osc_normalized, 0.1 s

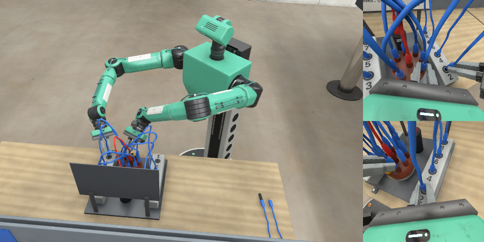R 710 -134 105, 23 67 -70, 95 -32 1, 15. L 658 -40 135, 77 16 -62, 21 -98 0, 15. Base. Camera 1185 821 1219, -55 -51 -66, -71 71 4

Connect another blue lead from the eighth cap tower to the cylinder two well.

[-0.001, -0.001, -0.035, 0.000, 0.000, 0.000, 1.00, 0.000, 0.000, 0.000, 0.000, 0.000, 0.000, 1.00, 0.000, 0.000, 0.000]
